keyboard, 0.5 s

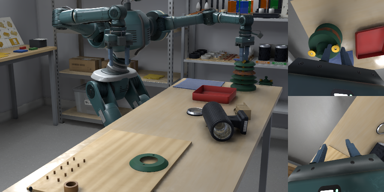R -108 306 1650, 0 100 0, 90 0 43, 60. L 547 380 2136, 0 100 0, -77 0 -64, 30. Base. Camera 1311, 0 27 96, 100 1 0

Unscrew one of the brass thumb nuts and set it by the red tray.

L> a1 w1 q57 x16
